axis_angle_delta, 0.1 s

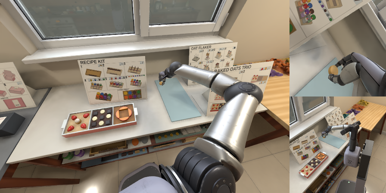R 558 -380 97, 0 -1 -100, 100 -9 0, 14, tips 13 20 104, 13 58 105, 6 37 55, -9 34 49. Base. Head -26 49. Camera 121 -36 568, 59 -28 -76, -43 -90 0

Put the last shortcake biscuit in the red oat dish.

position: -3.9 5.2 0.1; rotation: 0.04 0.07 1.00 6.5; gripper: 0.0; thumb: 0.0 0.7 -0.2; index: 0.1 -0.7 -0.1; middle: 0.0 0.0 0.0; ring: 0.0 0.0 0.0
base: 0.0 0.0 0.0
head: -0.1 0.0
